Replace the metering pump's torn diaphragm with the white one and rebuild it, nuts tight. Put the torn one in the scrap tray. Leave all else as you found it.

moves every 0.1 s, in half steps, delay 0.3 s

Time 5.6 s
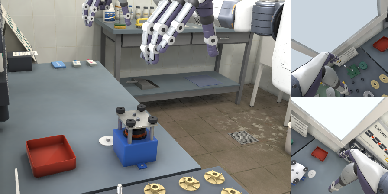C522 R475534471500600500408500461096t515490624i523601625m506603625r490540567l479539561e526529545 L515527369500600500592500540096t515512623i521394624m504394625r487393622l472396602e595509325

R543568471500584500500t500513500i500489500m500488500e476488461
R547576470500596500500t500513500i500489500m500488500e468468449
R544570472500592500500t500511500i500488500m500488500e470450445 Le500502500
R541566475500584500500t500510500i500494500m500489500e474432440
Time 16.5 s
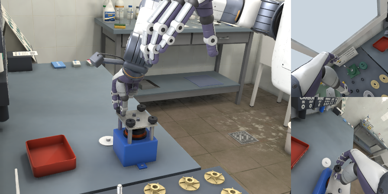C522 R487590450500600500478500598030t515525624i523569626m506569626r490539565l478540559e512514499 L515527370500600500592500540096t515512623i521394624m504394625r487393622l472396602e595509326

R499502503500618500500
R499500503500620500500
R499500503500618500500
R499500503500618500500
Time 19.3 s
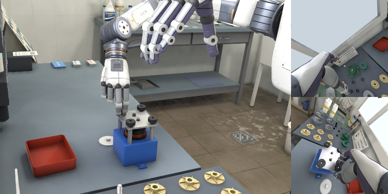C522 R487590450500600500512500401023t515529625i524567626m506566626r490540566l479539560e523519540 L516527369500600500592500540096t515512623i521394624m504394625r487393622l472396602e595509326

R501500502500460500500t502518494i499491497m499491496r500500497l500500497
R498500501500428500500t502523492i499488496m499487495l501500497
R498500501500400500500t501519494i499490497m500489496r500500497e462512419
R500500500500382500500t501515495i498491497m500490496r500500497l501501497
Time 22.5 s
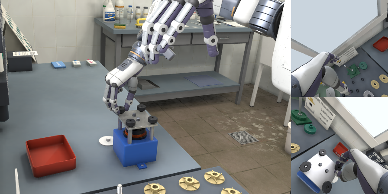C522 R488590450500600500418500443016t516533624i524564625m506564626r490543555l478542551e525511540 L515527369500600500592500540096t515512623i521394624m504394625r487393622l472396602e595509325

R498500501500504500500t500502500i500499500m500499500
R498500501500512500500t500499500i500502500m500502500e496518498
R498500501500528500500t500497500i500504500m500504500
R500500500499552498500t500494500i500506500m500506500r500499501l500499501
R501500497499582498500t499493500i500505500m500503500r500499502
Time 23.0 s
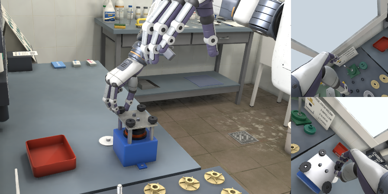C522 R488590450500600500418500443018t516531625i524565625m506564626r490543555l478542551e525511541 L515527369500600500592500540096t515512623i521394624m504394625r487393622l472396602e595509326

R501502497500606500500t499496500i500501500r500498506l501498505
R499502496503618501500i500498500m500499499r500499504l501499503
R499500496503620501500r500498506l501499506e462500390
R501500497502620499500r500499505e472492391
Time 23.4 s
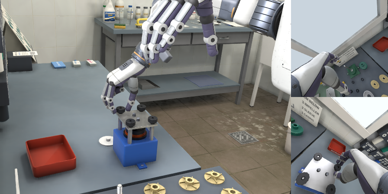C522 R488590451501600499403500474030t515526625i524570626m506570626r490542556l478541551e522514536 L515527370500600500592500540096t515512623i521394624m504394625r487393622l472396602e595509326

R500500500500622500500l500499504
R500500500502620499500t500501500r500500502e486502405
R500500500502620499500r500500501e493494415
R499500498502620499500e499482421
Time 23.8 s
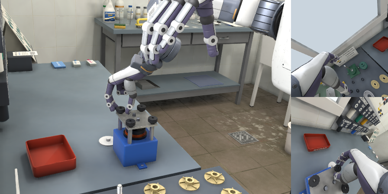C522 R487590450500600499415500553030t515524625i524569625m506568625r490540564l479539558e514514515 L515527369500600500592500540096t515512623i521394624m504394625r487393622l472396602e595509326

R499500498500620500500
R499498498500620500500e498520465
R498500501500618500500
R498500504500620500500
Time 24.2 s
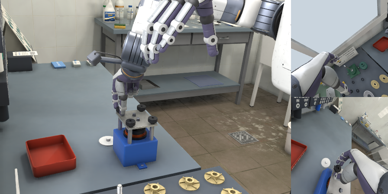C522 R487590450500600500484500599029t515525625i524569625m506569625r490540566l478539559e513513498 L515527369500600500592500540096t515512623i521394624m504394625r487393622l472396602e595509326

R499502503500618500500
R499500503500618500500
R499500503500620500500e500512553
R499500503498618501500
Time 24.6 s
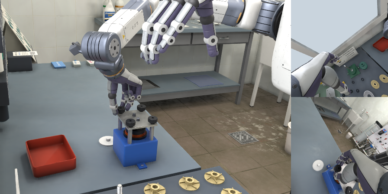C522 R487590450499600500562500578029t515525625i524569625m506569625r490540566l478539559e512518494 L515527369500600500592500540096t515512623i521394624m504394625r487393622l472396602e595509326

R499502503498620501500
R501500502498620501500
R501500502498618501500
R501498502498618501500
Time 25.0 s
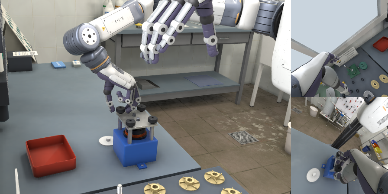C522 R487590450500600501600500507029t515525625i524569625m506569625r490540566l478539559e512521503 L515527369500600500592500540096t515512623i521394624m504394625r487393622l472396602e595509325

R503500501498618501500
R503500501498620501500
R503500501498604501500
R504498499496558501500
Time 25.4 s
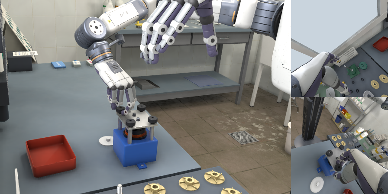C522 R487590450500600501572501430029t515525625i524569625m506569625r490540566l478539559e516521524 L515527370500600500592500540096t515512623i521394624m504394625r487393622l472396602e595509325

R503498498497520502500
hold
hold
R500500500500498500500
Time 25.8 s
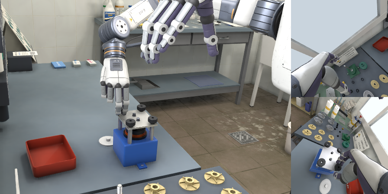C522 R487590451501600500513500401029t515525625i524569625m506569625r490540566l478539559e523517539 L516527370500600500592500540096t515512623i521394624m504394625r487393622l472396602e595509325

R501500502
Rt500506500i500494500m500495500
R500502500500498500500
R500502500500496500500t500506500i500494500m500495500
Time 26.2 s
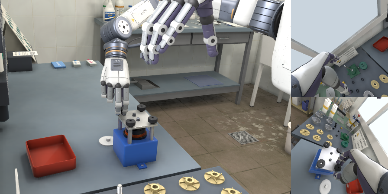C522 R487590450500600500512499401029t515525625i524569625m506569625r490540566l478539559e523517540 L515527369500600500592500540096t515512623i521394624m504394625r487393622l472396602e595509325

R499500503502496499500t500501499i499498499m500499499
R499500503502490499500t501509497i499495498m500497498r500500499l501500499
R499500503500474500500t501517494i498491497m500492497r500500497l501500497
R498502501500450500500t502521493i498487496m500489496
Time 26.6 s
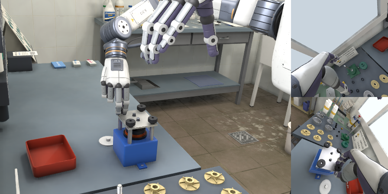C522 R487590450500600499514499401020t515530625i524564626m506565626r490540566l478539559e523518539 L515527369500600500592500540096t515512623i521394624m504394625r487393622l472396602e595509325

R498500501500418500500r500500497l501500497
R497500499500394500500m500489496r500500497l501501497
R500500500500382500500e461512396
R500500500500380500500r500500497l500500498
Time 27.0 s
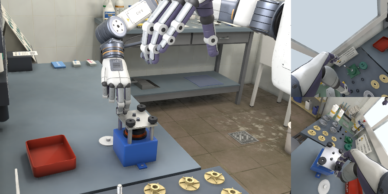C522 R487590451500600500531500405017t515533624i524564625m506565625r490540563l479539557e521519536 L516527369500600500592500540096t515512623i521394624m504394625r487393622l472396602e595509325

R500500500501380502500l500500498
R501500502503380501500r500501497
R501500502503380501500
R501500502502380499500l500501499
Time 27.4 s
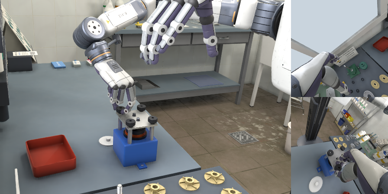C522 R487590450500600500589500454017t515533624i524564625m506565625r490540560l479540554e514522518 L515527369500600500592500540096t515512623i521394624m504394625r487393622l472396602e595509326

R500500500502380499500e501476437
R500500500500380500500i498490497r499501499l500501499e503458452
R501500502500380500500
R501500502500380500500e505458489
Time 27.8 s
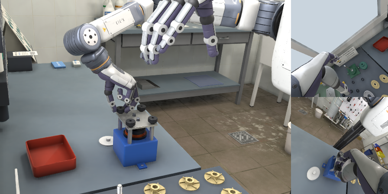C522 R487590450500600500594500535017t515532624i524563625m506564625r491541557l479540552e512523499 L515527369500600500592500540096t515512623i521394624m504394625r487393622l472396602e595509326

R501500502502382499500r500502499l500501499
R501500502500380500500
R501500502500382500500
R501500502500382500500
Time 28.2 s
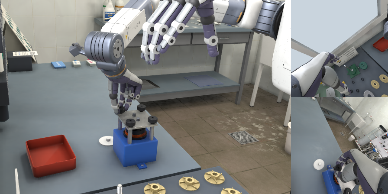C522 R487590450500600500537500593017t515531624i524562625m506564625r490542557l478541551e512515493 L516527369500600500592500540096t515512623i521394624m504394625r487393622l472396602e595509326

R501500502500382500500
R501500504499382498500
R501500504499382498500
R502500503497380499500e523506615
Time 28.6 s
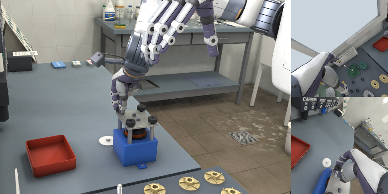C522 R487590449500600500455500589017t515531624i524563625m506563625r490543556l478542551e514508500 L516527369500600500592500540096t515512623i521394624m504394625r487393622l472396602e595509326

R501500502497382499500t500521492m499492496e528534626
R502500503497384499500
R501500504498386501500
R499498503498398501500
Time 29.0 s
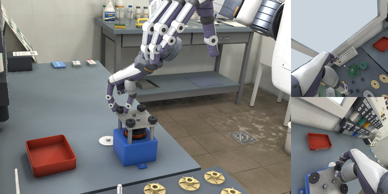C522 R488590450500600501404500527017t516531624i524563625m506563625r490543556l478542551e517505518 L516527369500600500592500540096t515512623i521394624m504394625r487393622l472396602e595509325

R499498503497438499500
Rt499519493i498488496
R498500501497496499500
hold
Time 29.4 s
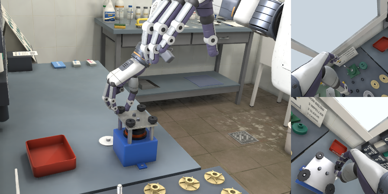C522 R488590450500600501412500452016t516533624i524564626m505564625r490543556l478542551e524510538 L516527369500600500592500540096t515512623i521394624m504394625r487393622l472396602e595509326

R498498501
Rt500518494
R497498502499504498500t500509498i499495499m500495499
R497500502499506498500t500499500i500501500m500501500
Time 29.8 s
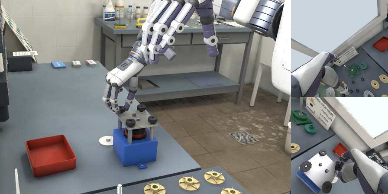C522 R488590450499600500419499442016t515533624i524564625m505564625r490543556l478542551e525510540 L516527369500600500592500540096t515512623i521394624m504394625r487393622l472396602e595509326

R497500502499518498500t500498500i500502500m500502500e496518501
R498500501499536498500t500496500i500504500m500504500
R498500501499564498500m500504500
R501500497499592498500i500502500m500501500
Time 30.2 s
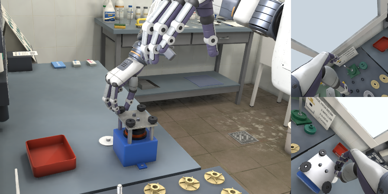C522 R488589450499600501418500443018t515531624i524564626m505565625r490543556l478542551e525510540 L516527369500600500592500540096t515512623i521394624m504394625r487393622l472396602e595509326

R501500497500612500500t500498500r500499501l500499501
R499500496500620500500t500498500m501500500r500499502e460498394
R499500496500622500500t500498500r500498506l501498505
R499500498500622500500r500499504l501499504e474498390
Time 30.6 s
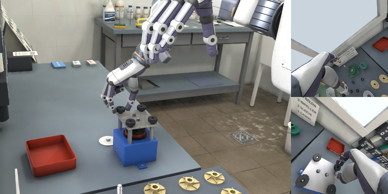C522 R488590451500600500402500480026t515528624i524568626m505569625r490543556l478542551e521513534 L515527370500600500592500540096t515512623i521394624m504394625r487393622l472396602e595509326

R500500500502622499500t500499500r500499507l501498504
R500500500502620499500r500499505l500499504e488504411
R501502497502622499500r500499503l500500504e495494418
R499500498500622500500r500500502l500500502e499488428
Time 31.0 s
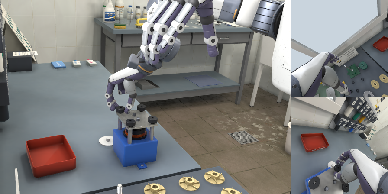C522 R487590450500600499419500558028t515526624i524569626m506568625r490541561l478540555e514513514 L515527369500600500592500540096t515512623i521394624m504394625r487393622l472396602e595509326

R499498498500620500500l501500501e501496444
R498498501500620500500
R498500501500618500500
R498502501500620500500
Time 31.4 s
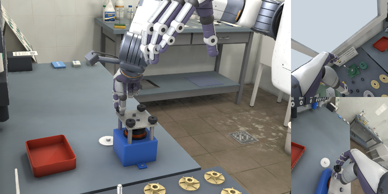C522 R487590450500600500490500599028t515525624i524569626m506568625r490540565l478539559e513513497 L515527369500600500592500540096t515512623i521394624m504394625r487393622l472396602e595509326

R498500501500618500500
R499500503500618500500
R499500503500618500500e502508559
R501500502498618501500
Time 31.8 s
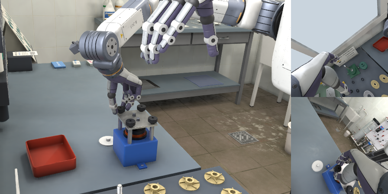C522 R487590450499600500567500574028t515525624i524569626m506568625r490540566l479539559e512518494 L515527369500600500592500540096t515512623i521394624m504394625r487393622l472396602e595509326

R499500503498620501500
R499500503498620501500
R501500502498620501500
R501498502498620501500
